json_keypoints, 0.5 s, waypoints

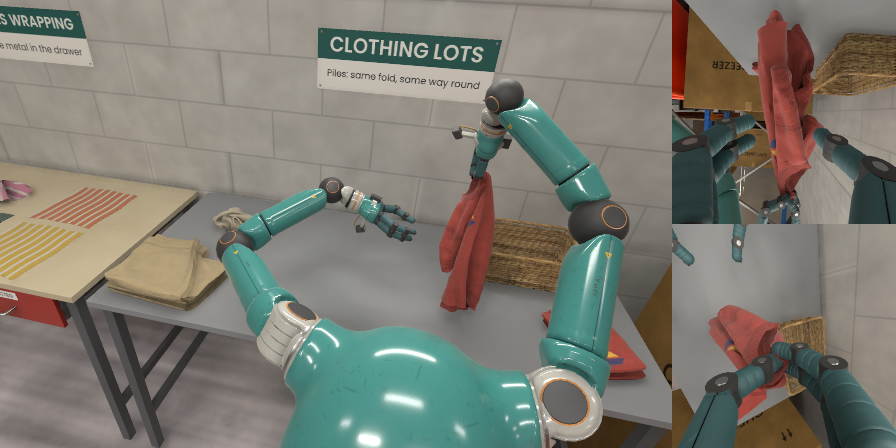R 580 -63 441, 46 3 -89, 89 -1 46, 0, tips 0 -7 144, 12 -4 143, -12 5 147. L 538 80 271, 9 -94 -33, 100 10 -1, 60, tips 0 39 145, 12 -38 147, -12 -38 147. Base. Camera -399 9 828, 82 24 -52, 31 -95 4
{"right": {"points": [524.5, -66.2, 547.7, 570.7, -62.7, 436.6, 588.4, -62.8, 445.7], "thumb": [0.0, -7.5, 144.4], "index": [11.5, -3.9, 143.1], "middle": [-11.5, 4.7, 147.4]}, "left": {"points": [527.5, 192.5, 310.6, 577.9, 83.5, 270.7, 498.1, 75.9, 271.3], "thumb": [0.0, 39.4, 145.1], "index": [11.5, -37.8, 146.9], "middle": [-11.5, -37.9, 146.9]}, "base": [0.0, 0.0, 0.000]}

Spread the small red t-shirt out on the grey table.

{"right": {"points": [523.7, -67.4, 551.3, 571.0, -63.4, 440.6, 588.6, -62.4, 450.0], "thumb": [0.0, 15.9, 130.4], "index": [11.5, -16.5, 135.7], "middle": [-11.5, -17.5, 135.4]}, "left": {"points": [526.7, 191.3, 310.7, 577.0, 82.0, 271.9, 497.5, 74.4, 272.5], "thumb": [0.0, 39.1, 145.1], "index": [11.5, -37.5, 146.8], "middle": [-11.5, -38.3, 147.1]}, "base": [-0.1, 0.2, 0.000]}
